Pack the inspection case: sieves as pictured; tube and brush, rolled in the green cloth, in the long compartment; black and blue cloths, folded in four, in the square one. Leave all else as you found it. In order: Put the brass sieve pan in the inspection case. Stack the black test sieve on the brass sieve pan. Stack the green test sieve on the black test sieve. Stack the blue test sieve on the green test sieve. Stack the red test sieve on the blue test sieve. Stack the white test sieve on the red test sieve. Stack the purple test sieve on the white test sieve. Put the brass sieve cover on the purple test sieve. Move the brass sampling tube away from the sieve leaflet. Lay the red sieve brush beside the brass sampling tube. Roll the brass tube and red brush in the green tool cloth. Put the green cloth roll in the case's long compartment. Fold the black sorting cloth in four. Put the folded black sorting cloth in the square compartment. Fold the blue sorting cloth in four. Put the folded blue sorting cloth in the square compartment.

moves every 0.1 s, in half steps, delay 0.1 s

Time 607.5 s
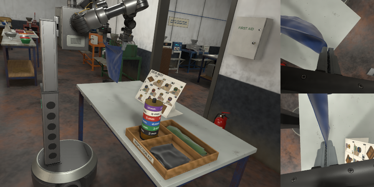C520 R474561659483597517569500573002e498474589 L428555703500600500421500561002e395454747

hold
L500500500495496504500
R498502499 L498502499491494509500
R498506499 L497504501488490514500
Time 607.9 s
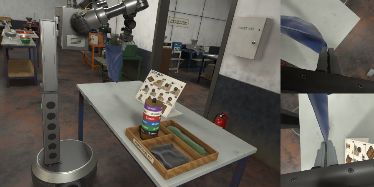C520 R474561659483597517569500573002e498474589 L428555703499600499420500560002e395455747

R498508499 L497506501484488517500e497518519
R501508498 L497506501482486520500
R501506498 L498504499480486521500
R499506497 L498506499482486522500
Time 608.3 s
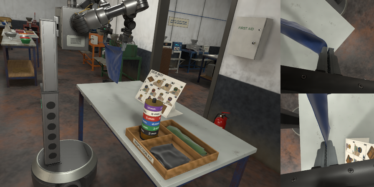C520 R474563659483597517569500573002e499475589 L428557703486598486415496553002e395460752

R498508499 L498506499481486524500
R498508499 L497506501481486524500
R498508499 L497506501481488524500
R499506497 L497506501481488526500
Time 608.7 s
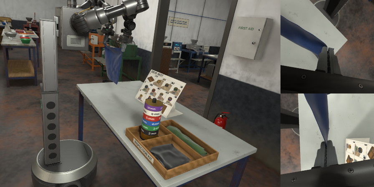C520 R474564659483597517569500573002e499476589 L427558704473592471412488546002e396466757

R499506497 L496506498481490526500
R501508498 L498506499481490526500
R499508497 L498506499482492525500
R498508499 L498506499482492525500
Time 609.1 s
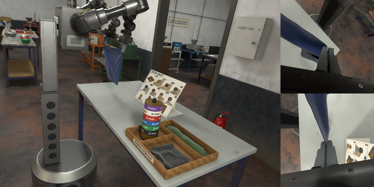C520 R474566658483597517569500573002e500477589 L427559703461583460412479542002e399471758

R498506499 L498506499482492525500
R500506500 L498506499483494523500
R501504498 L497506501486494522500
R501504498 L498504499489496517500
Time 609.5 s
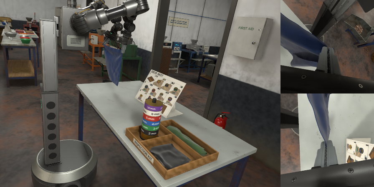C520 R474567658483597517569500573002e500478589 L427560703451571449414471541002e403478759

L498502499492498511500
hold
hold
L498500499
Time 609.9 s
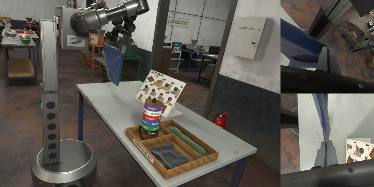C520 R474567658483597517569500573002e500478589 L427560703447565445415467542002e405481759

hold
hold
hold
hold
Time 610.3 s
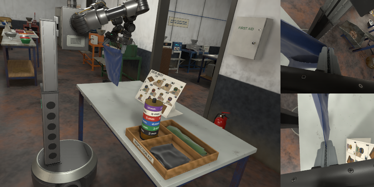C520 R474567658483597517569500573002e500478589 L427560703447565445415467542002e405481759

R498500499
hold
hold
hold
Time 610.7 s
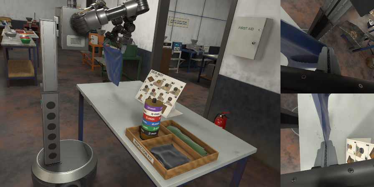C520 R474567658483597517569500573002e500478589 L427560703447565445415467542002e405481759

hold
hold
hold
hold
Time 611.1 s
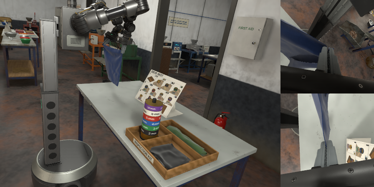C520 R474567658483597517569500573002e500478589 L427560703447565445415467542002e405481759

hold
hold
hold
hold
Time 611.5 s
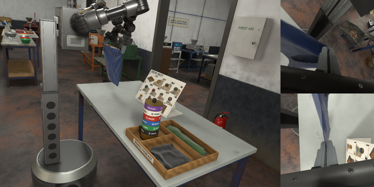C520 R474567658483597517569500573002e500478589 L427560703447565445415467542002e405481759

hold
L500500500505492507500
L501500498511486513500
R499500502 L501502498517480518500
L501502498519478519500
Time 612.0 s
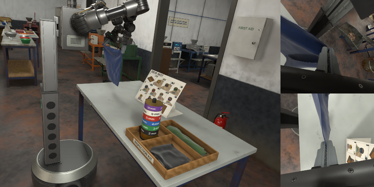C520 R474567658483597517569500573002e500478589 L427561703447564445415458533002e405482760

L501502498521476520500
R498502499 L501500498521474520500
L501500498520474522500
R497502501 L501502498520476522500
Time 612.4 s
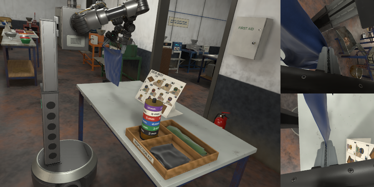C520 R474568658483597517569500573002e500478590 L427561703448565445418445514002e405483760

L501502498520476522500
L504502497521476520500
L503502499521476520500
R500502500 L501502498521476520500
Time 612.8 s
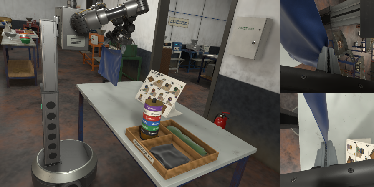C520 R474568659483597517569500573002e500478590 L427561703447565445426433493002e406485760

L499502497518474521500
L501500498518474521500e499504502
R499502502 L500502500518476521500
L500502500521476520500
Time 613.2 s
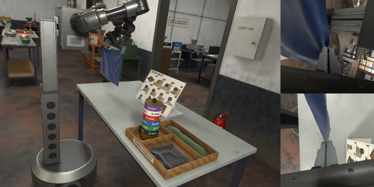C520 R474568659483597517569500573002e500479590 L428562703447564444439426472002e406486761

R498502499 L501502498521476520500
R500502500 L501500498521476520500
L501502498517480518500
R500502500 L501502498513484514500
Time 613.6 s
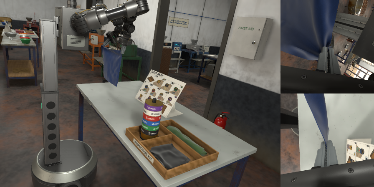C520 R473569659483597517569500573002e500479590 L428562702447565445455424453002e406487761

L500502500507490508500
hold
hold
hold
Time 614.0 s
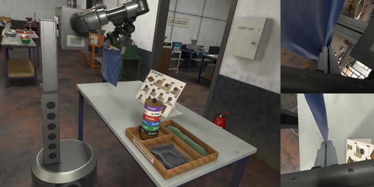C520 R473569659483597517569500573002e501479590 L428562702447565445462424447002e407488762

hold
hold
hold
hold
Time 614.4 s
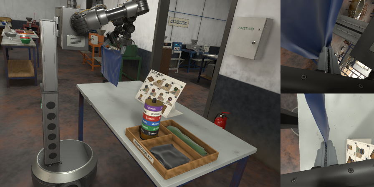C520 R473569659483597517569500573002e501479590 L428562702447565445462424447002e407488762

hold
hold
hold
hold
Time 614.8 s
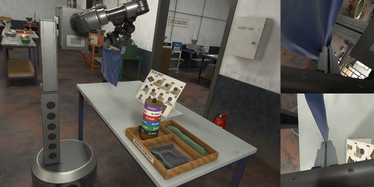C520 R473569659483597517569500573002e501479590 L428562702447565445462424447002e407488762

hold
hold
R500510500e497506501 L500510500e501510498
R500528500e497522501 L500528500e501528498
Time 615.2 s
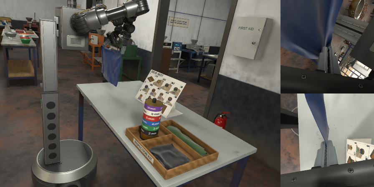C520 R473569659483597517569500573002e500479590 L428563702447565445462424447002e407489761

R500546500e499542502 L498546499e503544499
R501554498e502550501 L500554500e503550499
R500554500e502550501 L500554500e503550499
R500550500e500548500 L500548500e500548500
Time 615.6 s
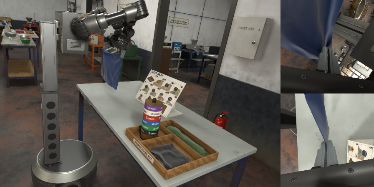C520 R473578659483597517569500573002e500486591 L428571702447565445462424447002e407495761

R498534499e497540496 L500534500e498540499
R498516499e497522496 L500516500e498524499
Re497504496
hold
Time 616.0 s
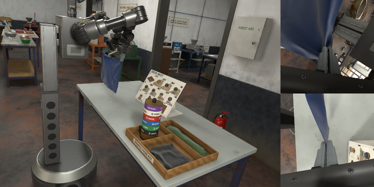C520 R473584659483597517569500573002e500494591 L428577702447565445462424447002e407503761

hold
hold
hold
hold
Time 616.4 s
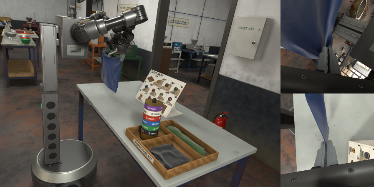C520 R473584659483597517569500573002e500493591 L428577702447565445462424447002e407503761

R501502498 L498502499497504496500
R501504498 L498506499495508493500
R500504496498502499500 L498508499494514486500
R497502496 L497510501494518481500
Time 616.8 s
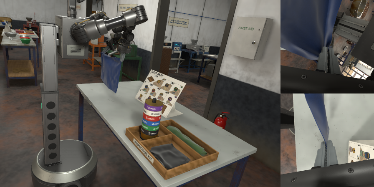C520 R473584659483597517569500573002e500493591 L428578702448565445458424450002e407503761

R496502495498502499500 L496510500494522477500
R496502495 L496512500493522476500
R496502495498502499500 L496512500491524475500
R496502495 L495512502493524476500
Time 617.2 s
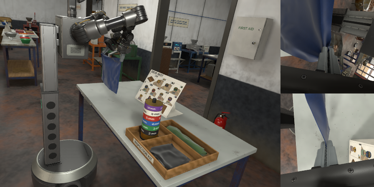C520 R473585658483597516570500572002e500493591 L427580702451571450438431463002e405502762

R496502495 L495512502493526476500
R496502495498502499500 L497510501493526476500
R496502495 L497510501493526478500
R496502495 L496510500493524478500
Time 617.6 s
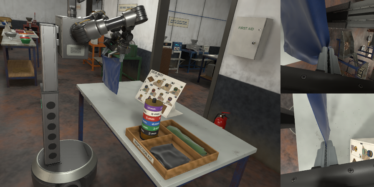C520 R472585657484598515571501571002e500493591 L426582703454576454424440477002e405501762

R497502496 L496512500494522481500
R497502496499502497500 L497510501495520484500
L497506501498516487500
L497504501498512490500
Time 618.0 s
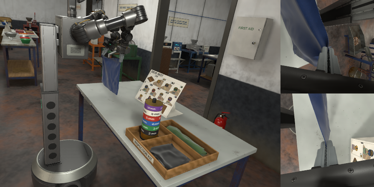C520 R472586656485598515571500570002e500493591 L426585703457580458415449491002e404500762

R498500499
hold
hold
hold
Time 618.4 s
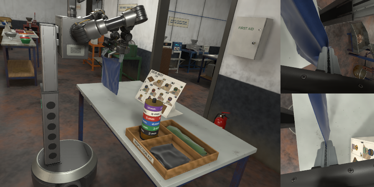C520 R471586656486598515571500570002e500493591 L425585703458581459413452494002e404499762

hold
hold
hold
hold
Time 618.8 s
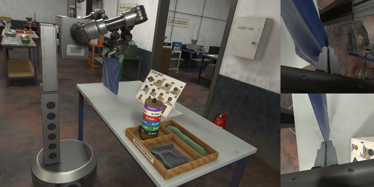C520 R471586656485598515571500570002e500493591 L425585703458581459413452494002e404499762

hold
hold
hold
hold
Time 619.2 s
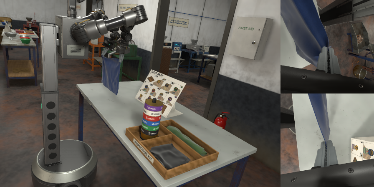C520 R471586656485598515571500570002e500493592 L425585703458581459413452494002e404499762

hold
R502500501500496500500 L496504495498500499500
R504502502500494500500 L493508492497498496500
R508506506500490500500 L492518489498498495500
R512512511500488500500 L493526492498498490500e490510510
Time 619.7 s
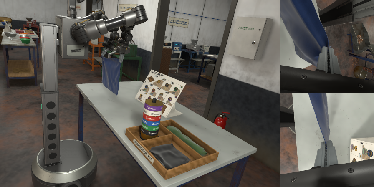C520 R472586656485598514569500572002e500493592 L425586702459581458412453494002e403500763

R517518518497488501500 L498534499500500487500e494512508
R522524523495490502500 L505536507503502486500
R522528527492492502500 L512536516508504486500
R523530528490494502500 L516536522508504486500
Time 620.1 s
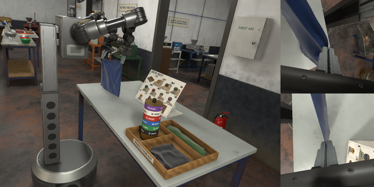C520 R476591661483598510563503577002e500497598 L425593702466585459408461494002e402503764

R523532528490498502500 L520534526508508486500
R523532528493500501500 L522534527507510488500
R523532528494500499500 L523534528507512488500
R523530528496500500500 L523532528505512487500
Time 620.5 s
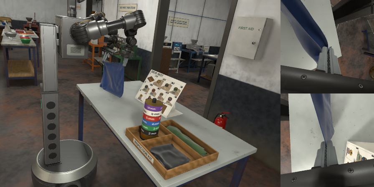C520 R480597666482598504562508578002e498501607 L429600708471589465405469498002e404505764

R524530527496500500500 L524532531504512488500
R522530527 L522532530504512488500
R522530527498500499500 L522532527506512489500e509520500
R523530528498500499500 L522530527506512489500e504526505
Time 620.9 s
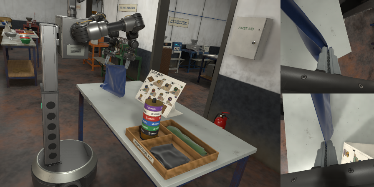C520 R485602671481598502562510578002e497505612 L433606713475592469403475505002e405507764

R522530527497500496500 L522530527506512489500e505526503
R523530528 L523530528506512489500
R522532527499500497500 L523532528506514489500
R522532527 L522532527506512489500
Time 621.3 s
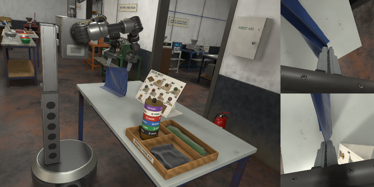C520 R489608677483599500562511578002e495510619 L438612718479594474402482512002e407512764

R523534526499500497500 L522532527508512489500
R523534526 L520530526508510489500
R522532527497500496500 L521530525508512489500
R520532526 L520530526508512489500
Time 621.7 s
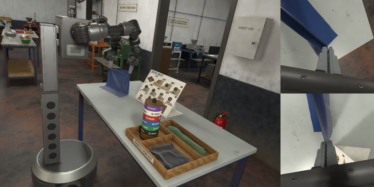C520 R494615682484599499562511578002e491517628 L442619724485597481403489520002e409515763

R522532527499498497500 L522530527509512491500
R523536526499498497500e477552535 L522530527509512491500
R523536526e476556537 L523530526507512490500
R521538525499500497500e469556538 L521532525507512490500
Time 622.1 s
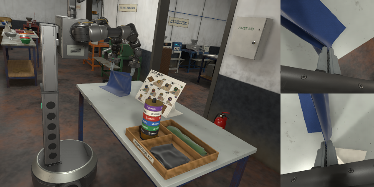C520 R498622688485599498562511578002e486527635 L447625729489599487404493527002e411518762

R521534525500500496500 L520532526507512490500
R518532526501500494500 L518530526509512491500
R517530523501500494500 L516526522508512493500
R516528520501500494500 L516522517506510494500
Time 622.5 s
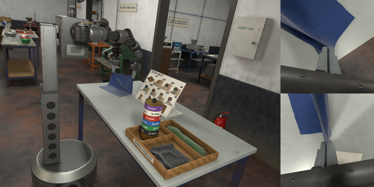C520 R502628692487599498562509578002e481533641 L450630734494600492406497534002e412521762

R515520515 L513518514505508496500
R509516509 L508512511505506496500
R503508506501500498500 L504506505
R501504503
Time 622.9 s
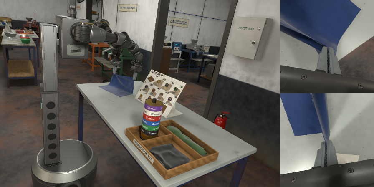C520 R504632695489599498562508578002e475541645 L452634737496600496408498539002e414523761

hold
hold
hold
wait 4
R497504496501500498500 L496502498500502500500
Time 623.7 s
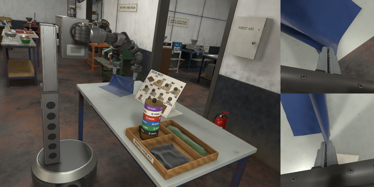C520 R504632695490599499562507578002e475541645 L452634736497600496408498538002e414523761

R496508495505500496500 L495504497501504498500
R493514492507502495500 L492508494501506498500
R490514493511502492500e549494458 L490510493502506496500
R489518492511500492500e546502452 L490514490504506497500
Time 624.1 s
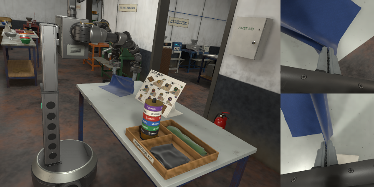C520 R503635694494600503563502578002e481539640 L451635736498600497409499541002e414524761

R489518492512500490500e544506451 L488514489504508497500
R488520489512500490500e541510449 L488516489504508497500
R486518488515502490500e541506449 L486514488501508498500
R483520484514502491500e535510451 L483518484503508499500e497524501
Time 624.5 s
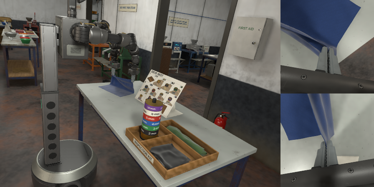C520 R501638692499600510563493578002e488540633 L449638734499600499411500545002e414525761

R484520483512502490500 L484516483503508499500e494526508
R484522478512502490500 L484516480501508498500
R483522477512500490500 L483518477500508500500
R482522474514500491500 L482520474500508500500
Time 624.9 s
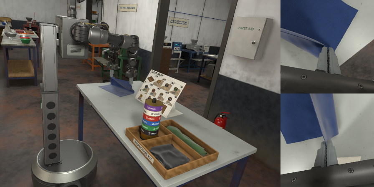C520 R498642689506598518563482576002e494542624 L446641730500600500413500550002e413529762

R480524474514500491500 L479520471500508500500
R479526471514502491500 L481520472500508500500
R481524472513502493500 L480520474500508500500
R480524474513500493500 L479524475500506500500
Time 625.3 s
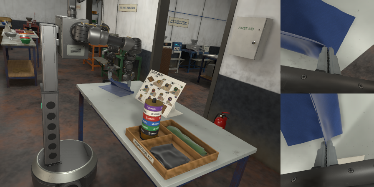C520 R494647684512595527562471573002e498546616 L442645725500600500416500554002e415533760

R480526474514500491500 L477524474500506500500
R479526475512498490500 L478526473500506500500
R480526474514498491500e506524472 L479526471500506500500
R481524476514500491500e506524472 L478528473500506500500e500534496
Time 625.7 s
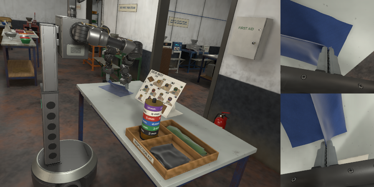C520 R490652678518591536559460570002e501552607 L438651719500600500419500558002e417538758

R480526474513500493500 L478528473500506500500e494546499
R481528476511500492500 L477530474500506500500e494544499
R481526476509500491500 L479528475500506500500
R481524481508500493500 L480526478500506500500
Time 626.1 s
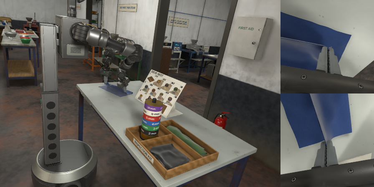C520 R486657674522588542557453567002e501556603 L434656715500600500421500561002e416545758

R484520483507498495500e498536470 L484522480
R489516487506500497500e498534470 L487518486500504500500
R494510490505500496500e498528474 L491514491
Re499516486 L496508495
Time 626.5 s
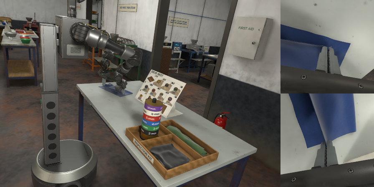C520 R484660671526585547555448565002e501563597 L431660711500600500423500563002e417550756

hold
R500500500
hold
hold
R497502496 L497504496500502500500
